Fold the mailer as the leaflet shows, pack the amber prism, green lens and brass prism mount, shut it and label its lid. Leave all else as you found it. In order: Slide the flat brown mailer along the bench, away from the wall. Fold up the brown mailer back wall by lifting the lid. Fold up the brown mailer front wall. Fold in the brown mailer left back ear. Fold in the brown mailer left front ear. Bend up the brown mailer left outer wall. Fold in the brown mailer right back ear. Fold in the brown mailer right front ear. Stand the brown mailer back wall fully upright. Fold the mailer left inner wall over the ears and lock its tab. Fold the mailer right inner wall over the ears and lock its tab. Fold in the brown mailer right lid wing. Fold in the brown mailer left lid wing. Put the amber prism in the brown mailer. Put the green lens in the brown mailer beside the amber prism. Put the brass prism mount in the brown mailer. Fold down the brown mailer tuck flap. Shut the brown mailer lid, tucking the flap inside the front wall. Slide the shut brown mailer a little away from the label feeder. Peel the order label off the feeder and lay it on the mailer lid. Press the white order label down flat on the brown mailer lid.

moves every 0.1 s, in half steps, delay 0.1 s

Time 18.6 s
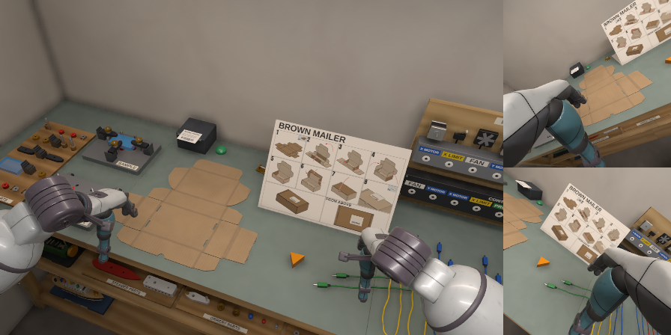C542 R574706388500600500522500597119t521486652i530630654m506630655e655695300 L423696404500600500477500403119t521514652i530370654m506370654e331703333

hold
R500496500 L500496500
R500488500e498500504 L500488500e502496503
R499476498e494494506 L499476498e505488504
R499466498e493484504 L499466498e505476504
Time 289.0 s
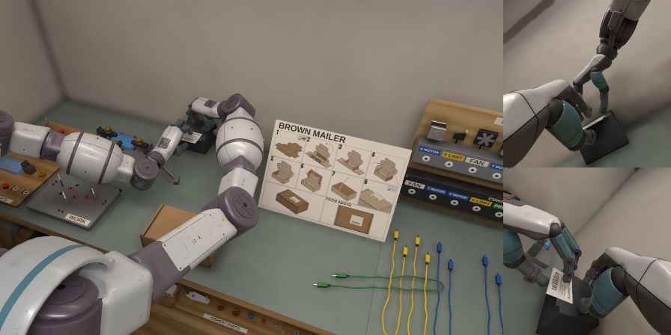C542 R456723557477589539424458550032t521532653i530585654m506585654e490689415 L445730539528556578480583447030t522467653i530417655m505417654e320673471

R500516500 L500500500i500506500
Rt504489501 L501496502t500497500i500504500m500505500
Rt504488501 L502496503t500497500i500504500m500505500
Li500505500m500505500
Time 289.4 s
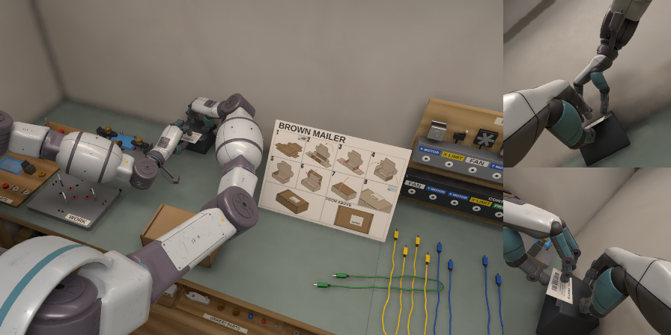C542 R456723557477589539424458550033t521532653i530585654m506585654e490689415 L445729539529556578480583447019t522463653i530424654m505423654e320673471

Lt500497500m500505500
Rt504488502 Lt500497500i500504500m500505500
Rt504488502 Lt499497500i500505500m500505500
Lt499497500i500505500m500505500
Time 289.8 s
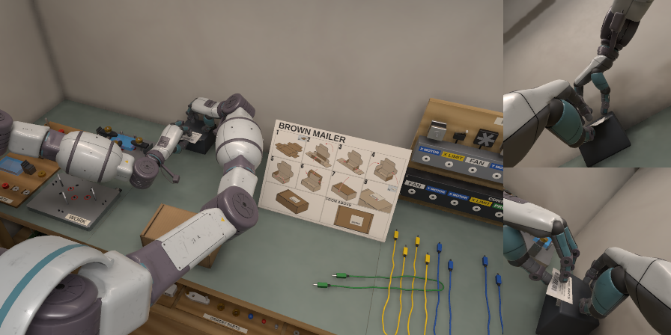C542 R456723557476589539424458550033t521531653i530585654m506585654e490689415 L445729539529556578480583447010t522459653i530429655m506429654e320673472

Lt500497500i500505500m500505500
Rt504487502 Lt500496501i500504500m500504500
Li500503500
Rt505487502 Lt500496500
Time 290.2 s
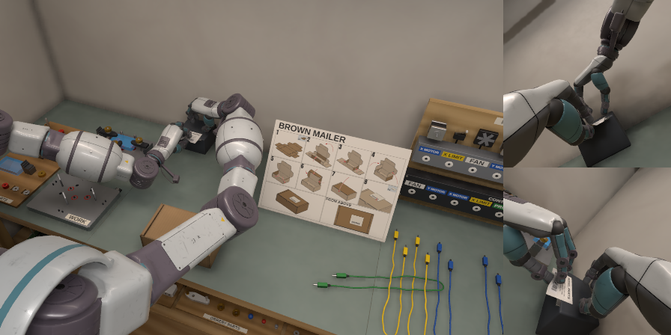C542 R456723557476589539424458550034t521531653i530585654m506585654e490689415 L445729539529556578480583447001t521456653i530435655m505435655e320673472

L503502501t500494500
Lt500493498i500505498m500502499
Lt502481493i499513495m501506497
Lt504470487i499521491m501510495
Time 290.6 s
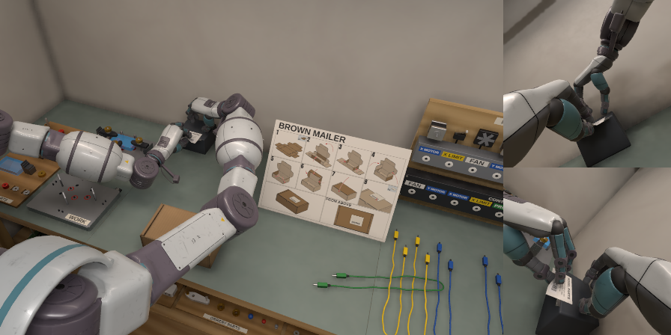C542 R456723557476589539424458550034t521531653i530585654m506585654e490689415 L445729539528556578480583447000t521453654i530435655m505435655e320673472

Lt504467484i498522489m501511494
L503494505t505467485i501523489m501511494
L502484508
Rt505487501 L506476510i499522490
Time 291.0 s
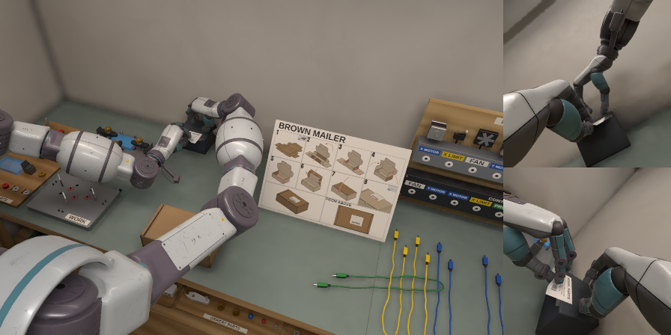C542 R456723557476589539424458550034t521531653i530585654m506585654e490689415 L445729540528557577480582447000t522451653i529437654m506437654e320672472

L507472512m501510495
L505474509t504467485e503484505
Rt505486502
hold
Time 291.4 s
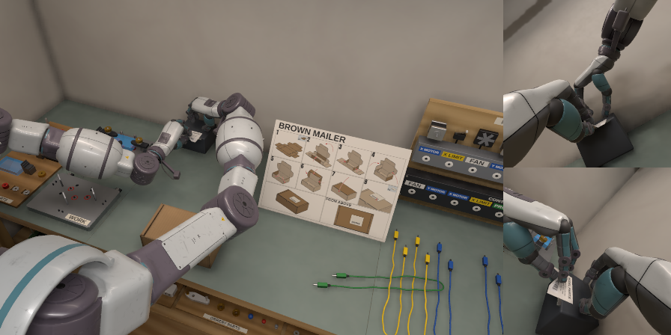C542 R456723557477589539424458550033t520531653i530585654m506585654e491689415 L445727541528558577480582446000t522453653i530438654m507438654e320671472

hold
Rt506486502 L502496499
L500506493t502474490i498515493m500507496
Rt506486502 L499512491t501491497i499505498m500502499
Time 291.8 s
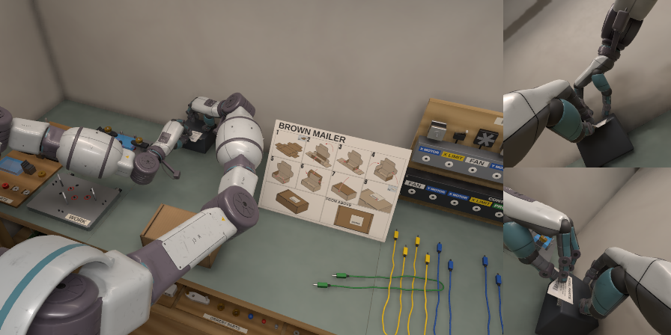C542 R456723557477589539424458550034t522530653i530585654m506585654e491689415 L445728540528558577480582446000t522453653i530438654m507438654e320672472

L501510495t500501500i501500500m500499500
L500512496i503500500
Lt500502500i501500499
Li500499500m500499500
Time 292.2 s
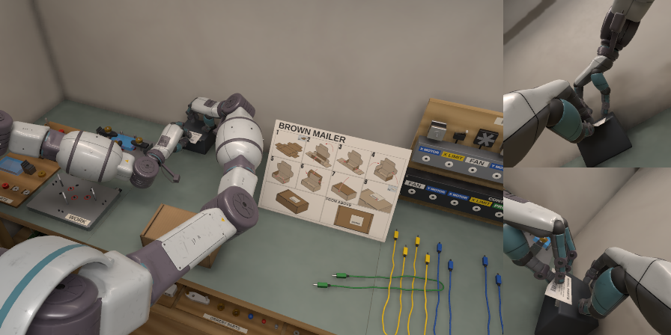C542 R456723557476589539424458550035t522530653i530585654m506585654e490689415 L445729539529556578480583447000t522454653i530437655m507436654e320673471

Lt501504500i500497500m500497500
Rt504488502 L502506503t501507500i500490500m500491500
Lt501511500i500486500m500488500
Lt500514499i500486500m499487500
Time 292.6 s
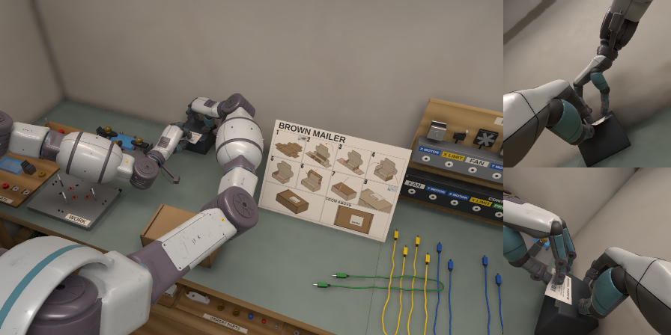C542 R456723557477589539424458550035t522530653i530585654m506585654e491689415 L445730539529556578480583447008t522459653i530431654m507431654e320674471

L501504502t500515499i500489500m499488500
Rt503489501 Lt500513500m499492501
L499504494t499511500e501496502
L496504484t499510501e496496500
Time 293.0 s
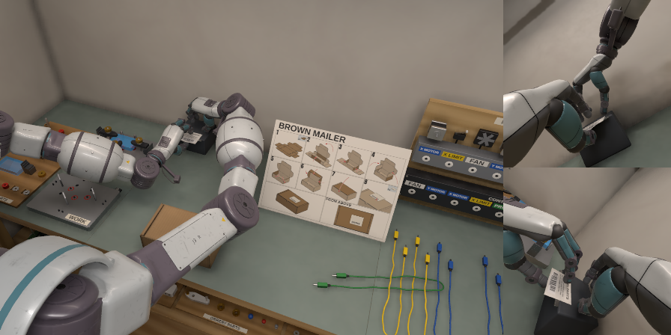C542 R456723557477589539424458550035t523530653i530585654m506585654e491689415 L446730540529556578480583448031t522469652i530418654m506417654e320673472

Rt502489501 L493502479t499501501e490498499
L492502482t500493501e490500499
L492504482t500491501e490502499
Rt502490501 L493504479t500493500e490502499
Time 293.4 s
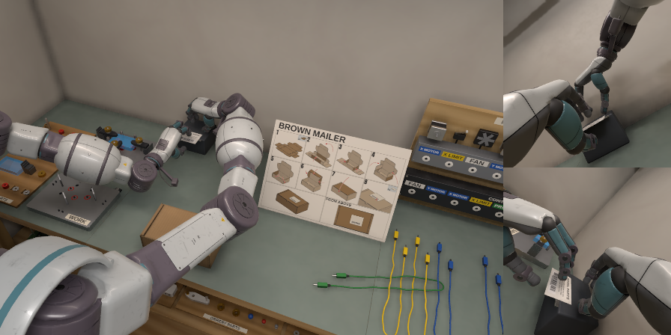C542 R456723557477589539424458550035t522530653i530585654m506585654e491689415 L444730535529556578480583447035t521472653i530417654m506417655e318673471

L493504479e492502498
Rt501491501 L494504481e492502498
Rt501491502 L492504482e492502498
L496504489
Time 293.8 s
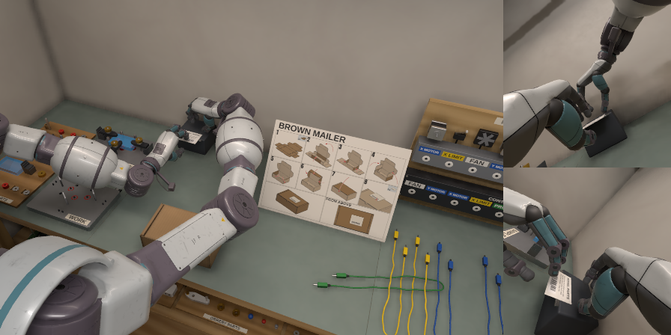C542 R456723557477589539424458550035t522530653i530585654m506585654e491689415 L442730530529556578480583447030t521468653i530417654m506417655e316674471

hold
hold
Rt501491501
L499502505
R501524502t500491501 L491502512
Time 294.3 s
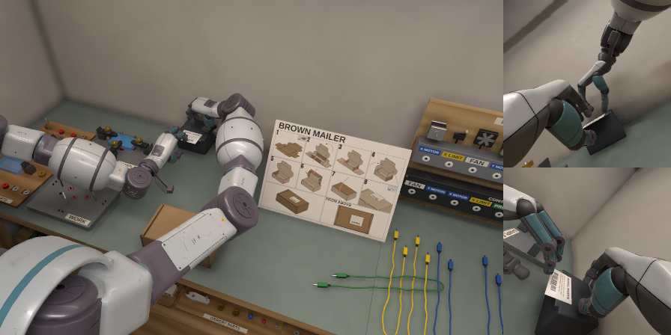C542 R456723557477589539424458550034t522531653i530585654m506585654e491689415 L442730529529556578480583447030t521468653i530417654m506417655e316674471

R501532502 L481504520
R499538503 L477506525
R499542503 L478506526e482494501
R499542505 L487506521e489492501
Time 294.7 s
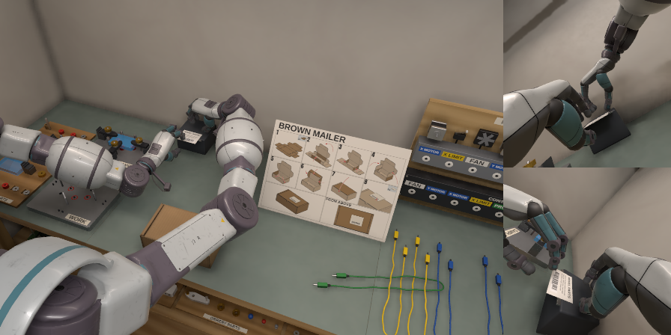C542 R456724556477589539424458550032t521533652i530585654m506585654e490690415 L438730532529556578480583447030t521468653i530417654m506417655e312673470

L497506515e498496501
Rt503486503 L506504522e505498501
Rt503485503 L510508533e513500502
L514506540e518500503
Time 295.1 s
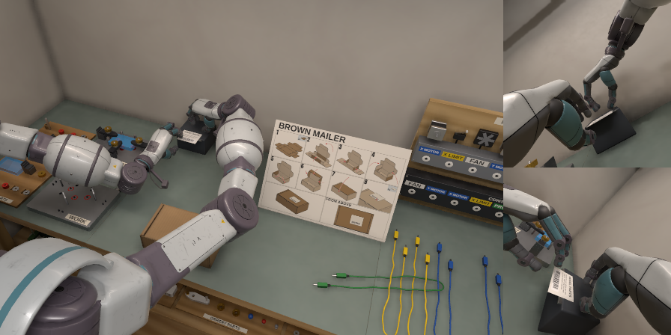C542 R456724556477589539424459551030t520535652i530585654m506585654e491690415 L437730535529556578480583447030t521468653i530417654m506417655e313673471

Rt504484503 L513504539499500498500e516498504
Rt504483503 L509506527
L503504514500500500500t500498500m500502500
Rt504482503 Lt500495500i500503501m500505500
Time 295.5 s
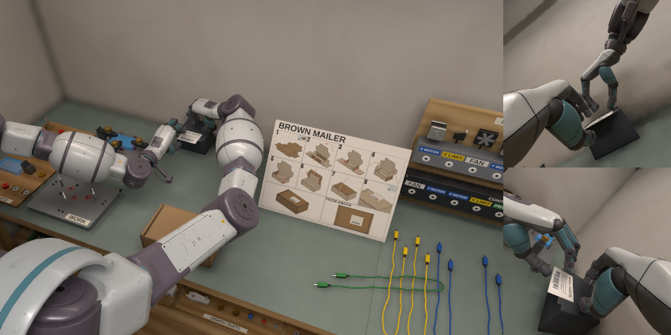C542 R456724556477589539424459551030t521535652i530585654m506585654e491690415 L439730541529556578481583447030t521468653i530417654m506417655e315672471

Rt504482503 L501502506m500506500
Rt504482503 L501502506t500495500i500504500m500506500
Rt504481503 L502500508t500495500i500506500m500506500
Li500506500m500506500
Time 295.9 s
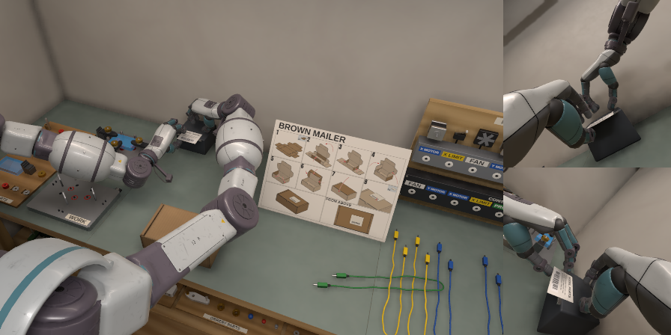C542 R456724556477589539424459550031t521534652i530585654m506585654e491690415 L439729541529556578481583448020t522462653i530421655m506423655e315672471

Rt505481502 Lt500495500i500506500m500506500
Rt505481502 Lt500495500i500507500m500506500
Lt500495500i500506500m500506500
Rt505480502 Lt500495500i500507500m500506500
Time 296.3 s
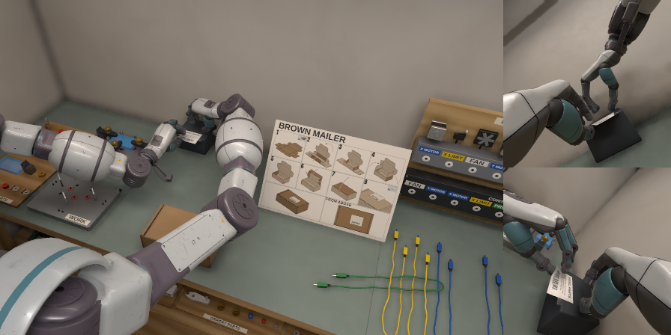C542 R456724556477589539424459550032t521533652i530585654m506585654e491690415 L439729541529556578481583448006t522456653i530429655m506431655e315672471

Lt500495500i500506500
Rt506480503 Lt500495500
Lt500496498i499505498m500503498
L502508508t501487495i499510496m501506497
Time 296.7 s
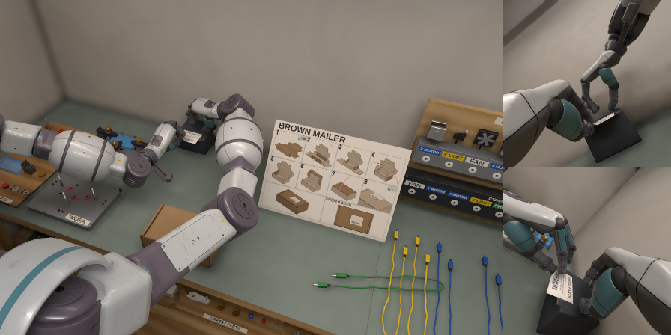C542 R456724556477589539424459550032t521532652i530585654m506585654e490689415 L439729541529556578481583448000t522453654i530434656m505434655e315672471

L503510510t502478491i499515493m501508496
L503510510t503475490i499516493m501509496
Lt503474489i499517492
Rt506479502 Lt503471487i499519491m501509495
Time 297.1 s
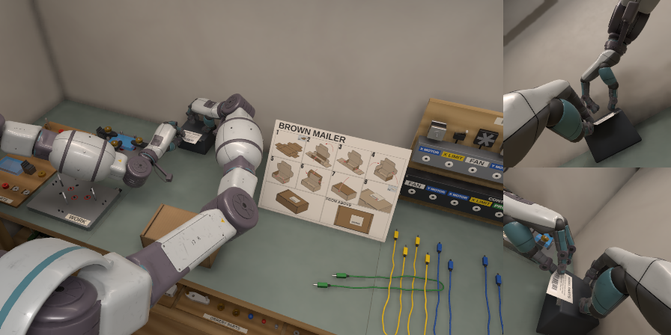C542 R456724556477589539424459550032t521532653i530585654m506585654e490689415 L439729541529556578481583448000t522451653i529436654m506437654e315672471

Lt504469486i500521490m501510495
hold
L505504509
R500544504 L506496510
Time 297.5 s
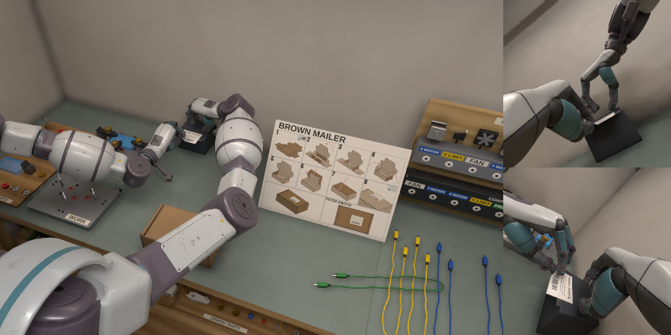C542 R456723556477589539424459550033t521532653i530585654m506585654e490689415 L439729541529556578481583448000t523450652i530436654m506437654e315672471

L507492512
L508490514
Rt507479503 L506496510
hold
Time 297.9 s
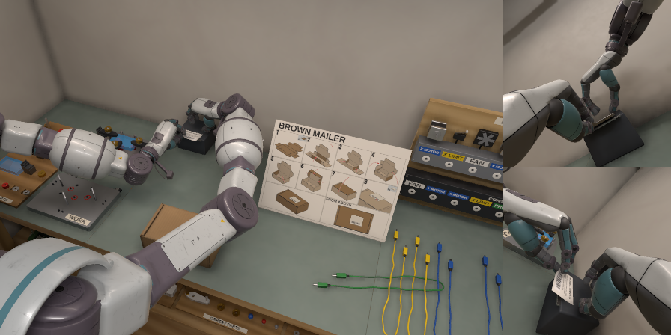C542 R456724557477589539424459550033t521532652i530585654m506585654e490689415 L440727542529556578481583448000t522450652i530436654m506437655e315671472

hold
hold
L504500507
L507496505e504490502
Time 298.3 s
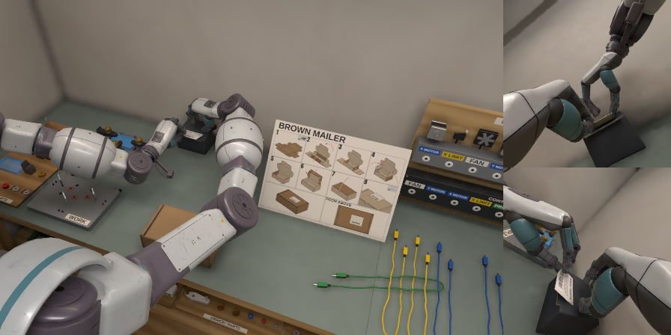C542 R456723557477589539424459550032t522532653i530585654m506585654e490689415 L440726542529556578481583448000t522450652i530436654m506437655e315671472

hold
Rt506478502 Lm500511493
L501508506
hold
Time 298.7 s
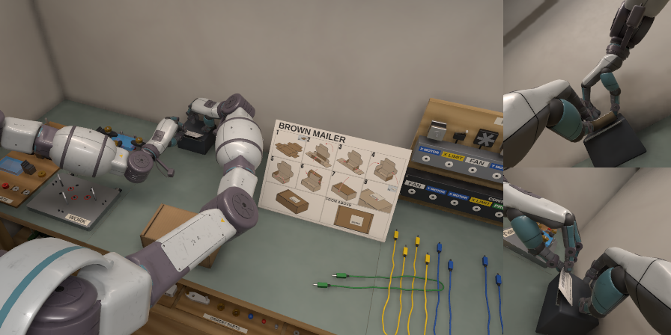C542 R456723557477589539424459550033t522532653i530585654m506585654e490689415 L441725542529556578481583448000t522450652i530436654m505437654e316670472

L502504508t503471487m502509495
R499538503t505478502 L501494506
R499532503 L500480504t503479491i499518492m501503499
R500524504 L500468500t503482493i499516493m501502499e488476502
